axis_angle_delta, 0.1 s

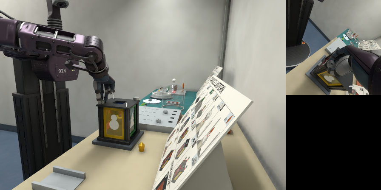R 440 -98 134, -2 1 -100, -40 92 1, 19, tips 12 24 104, 20 56 105, 5 55 105, -9 33 55, -18 33 50. Base. Camera 900 -563 287, -51 84 -20, 85 52 2

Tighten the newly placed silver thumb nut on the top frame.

position: -0.1 -0.1 0.1; rotation: -0.02 0.00 -1.00 28.5; gripper: 0.3; thumb: 0.2 1.4 -0.4; index: -0.1 -0.6 -0.2; middle: 0.0 -0.6 -0.2; ring: 0.0 0.0 -0.2; little: 0.0 0.0 -0.1
base: 0.0 0.0 0.0
